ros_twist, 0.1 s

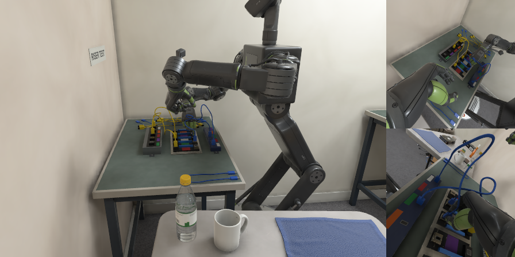R 358 -84 48, -6 6 -100, 3 100 6, 0, tips 14 39 123, 16 56 126, 6 45 62, -10 43 56, -22 42 51. L 413 243 288, -65 -40 -65, -73 57 38, 28, tips 15 -26 124, 24 -69 126, 6 -68 125, -10 -40 66, -21 -39 59. Base. Camera 500 1186 553, -10 -93 -35, -99 11 -1

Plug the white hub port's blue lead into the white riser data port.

right_twist: {linear: {x: 0.013, y: -0.001, z: 0.038}, angular: {x: -0.02, y: -0.04, z: 0.07}}
right_gripper: {position: 0.000}
right_thumb: {thumb_x: 0.000, thumb_y: 0.000, thumb_z: 0.000}
right_index: {index_x: 0.000, index_y: 0.000, index_z: 0.000}
right_middle: {middle_x: 0.000, middle_y: 0.000, middle_z: 0.000}
right_ring: {ring_x: 0.000, ring_y: 0.000, ring_z: 0.000}
right_little: {little_x: 0.000, little_y: 0.000, little_z: 0.000}
left_twist: {linear: {x: 0.003, y: 0.000, z: -0.002}, angular: {x: 0.00, y: 0.00, z: 0.00}}
left_gripper: {position: 0.028}
left_thumb: {thumb_x: 0.000, thumb_y: 0.000, thumb_z: 0.000}
left_index: {index_x: 0.000, index_y: 0.000, index_z: 0.000}
left_middle: {middle_x: 0.000, middle_y: 0.000, middle_z: 0.000}
left_ring: {ring_x: 0.000, ring_y: 0.000, ring_z: 0.000}
left_little: {little_x: 0.000, little_y: 0.000, little_z: 0.000}
cmd_vel: {linear: {x: 0.000, y: 0.000}, angular: {z: 0.00}}
